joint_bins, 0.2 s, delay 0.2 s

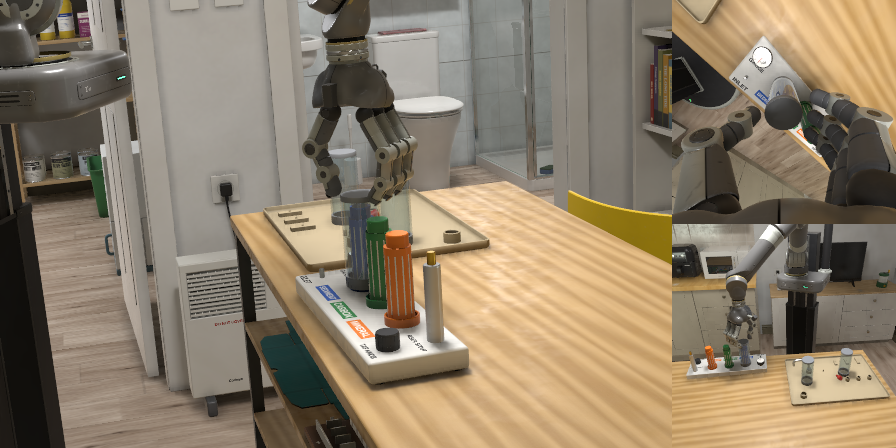R joints -24 48 -44 105 32 53 -40, 597 -88 188, 2 0 -100, 95 -30 2, 64, tips 0 -44 176, 30 42 178, 0 43 179, -30 42 178. Torso joints 893. Base. Camera 951 -1618 534, -24 94 -25, 97 23 -7

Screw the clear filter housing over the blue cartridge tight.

147 120 152 127 107 120 63 107 128 128 128 128 128 128 128 128 128 128 128 128 128 128 128 128
